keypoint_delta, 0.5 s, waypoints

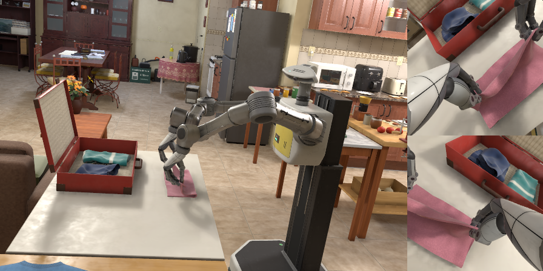R -77 697 1799, 42 90 -7, -89 40 -20, 0, tips 18 46 133, 25 61 135, 7 61 135, -11 57 131. L -31 696 1586, 40 91 6, 91 -40 -2, 1, tips 17 -43 134, 25 -59 135, 7 -61 136, -11 -54 131. Base. Camera 762, 3 29 96, 99 -11 0

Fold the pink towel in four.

R483531497508496503508497503t501516493i498490496m500495498 L485531498503499500512496499t502479492i498512495m499507497r500500500
